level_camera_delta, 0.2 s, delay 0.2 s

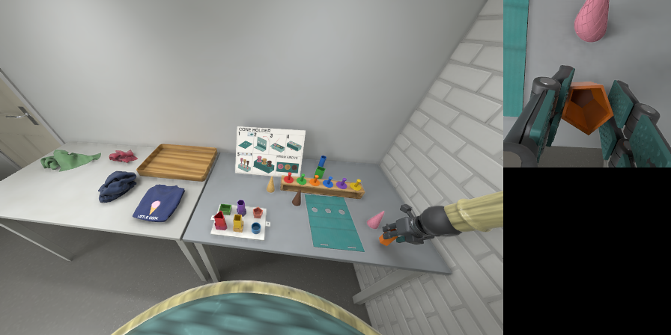R 586 668 338, 10 95 30, 95 0 -30, 36. Base. Camera 1570, 0 66 75, 100 0 0

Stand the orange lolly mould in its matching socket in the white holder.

R402483527500491500494 B500500500
